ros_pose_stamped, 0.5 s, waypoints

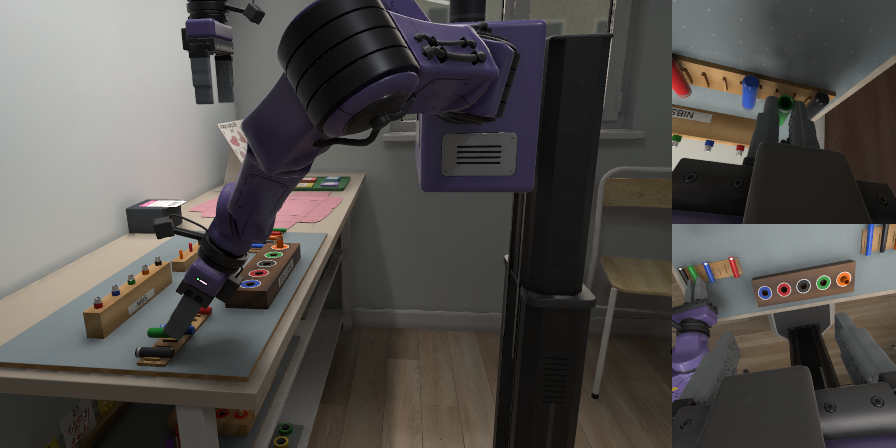R 487 51 1177, 0 0 -100, 0 -100 0, 94. L 487 287 850, 56 5 -83, -8 100 0, 14. Base. Camera 158 915 1183, 13 -96 -26, -99 -13 -3
right_pose: {position: {x: 0.4866, y: 0.0512, z: 1.1769}, orientation: {x: 1.000, y: 0.000, z: 0.000, w: 0.000}}
right_gripper: {position: 0.0940}
left_pose: {position: {x: 0.4865, y: 0.2869, z: 0.8504}, orientation: {x: -0.040, y: 0.955, z: 0.012, w: 0.295}}
left_gripper: {position: 0.0139}
base: {forward: 0.0000, left: 0.0000, turn_left: 0.000}

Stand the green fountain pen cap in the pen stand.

right_pose: {position: {x: 0.4864, y: 0.0508, z: 1.1771}, orientation: {x: 1.000, y: 0.000, z: 0.000, w: 0.000}}
left_pose: {position: {x: 0.4763, y: 0.2615, z: 0.8883}, orientation: {x: -0.187, y: 0.966, z: 0.031, w: 0.174}}
left_gripper: {position: 0.0000}
